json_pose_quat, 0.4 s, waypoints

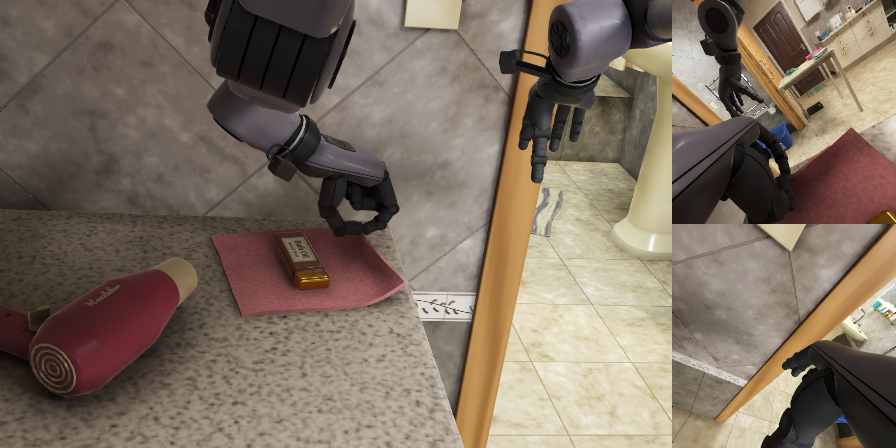R 620 57 106, 0 0 -100, 100 0 0, 96, tips 15 -12 123, 26 105 124, 5 106 125, -16 106 122, -40 102 103. L 467 261 37, 10 -23 -97, -41 88 -26, 0, tips 16 -37 108, 21 -49 109, 5 -45 63, -12 -43 56, -28 -40 51. Camera -462 206 506, 89 9 -44, 14 -99 8
{"right": {"position": [0.620, 0.057, 0.106], "rotation": [0.000, 0.707, 0.707, 0.000], "gripper": 0.096, "thumb": [0.015, -0.012, 0.123], "index": [0.026, 0.105, 0.124], "middle": [0.005, 0.106, 0.125], "ring": [-0.016, 0.106, 0.122], "little": [-0.040, 0.102, 0.103]}, "left": {"position": [0.467, 0.261, 0.037], "rotation": [0.026, -0.213, 0.968, -0.126], "gripper": 0.000, "thumb": [0.016, -0.037, 0.108], "index": [0.021, -0.049, 0.109], "middle": [0.005, -0.045, 0.063], "ring": [-0.012, -0.043, 0.056], "little": [-0.028, -0.040, 0.051]}}

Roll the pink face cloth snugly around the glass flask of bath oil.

{"left": {"position": [0.459, 0.279, 0.048], "rotation": [0.029, -0.213, 0.966, -0.145], "thumb": [0.017, -0.043, 0.106], "index": [0.021, -0.044, 0.106], "ring": [-0.012, -0.042, 0.056], "little": [-0.027, -0.040, 0.051]}}
